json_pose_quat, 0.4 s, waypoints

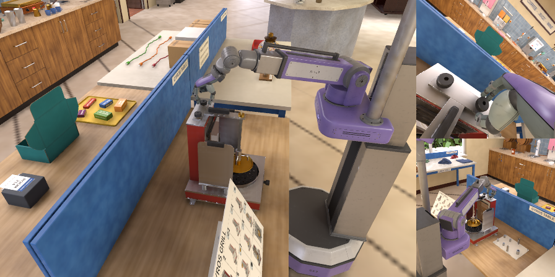R 658 229 419, -2 -1 -100, 100 -9 -2, 34, tips 14 22 122, 24 71 123, 6 72 123, -8 29 71, -17 31 63. Base. Camera 401 1303 1021, 18 -79 -59, -98 -21 -1
{"arm": {"position": [0.658, 0.229, 0.419], "rotation": [0.003, -0.737, -0.675, 0.008], "gripper": 0.034, "thumb": [0.014, 0.022, 0.122], "index": [0.024, 0.071, 0.123], "middle": [0.006, 0.072, 0.123], "ring": [-0.008, 0.029, 0.071], "little": [-0.017, 0.031, 0.063]}, "base": [0.000, 0.000, 0.000]}

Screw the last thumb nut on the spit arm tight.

{"arm": {"position": [0.659, 0.229, 0.419], "rotation": [0.001, -0.371, -0.928, 0.000], "gripper": 0.033, "thumb": [0.014, 0.023, 0.122], "ring": [-0.009, 0.031, 0.077], "little": [-0.018, 0.033, 0.070]}}
